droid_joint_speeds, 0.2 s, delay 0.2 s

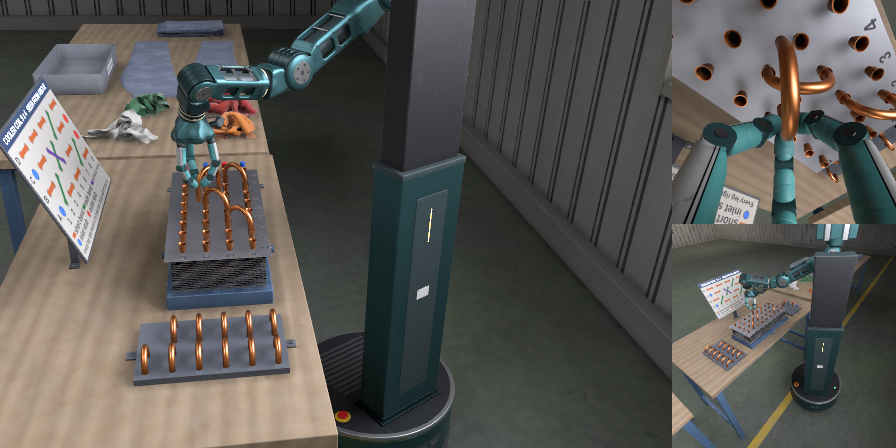R joints -97 57 44 -31 -108 -80, 48 559 213, -15 4 -99, -97 19 16, 7, tips 0 -11 153, 12 7 152, -10 6 152. Torso joints 821. Base. Camera -1284 1243 869, 68 -57 -46, -62 -78 3

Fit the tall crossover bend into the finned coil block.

[-0.02, 0.00, -0.04, 0.01, 0.02, 0.04, 1.00, 0.000, 0.000, 0.000, 0.000, 0.000, 0.000, 0.000, 0.000, 0.000, 0.000, 0.000, 0.000, 0.00]
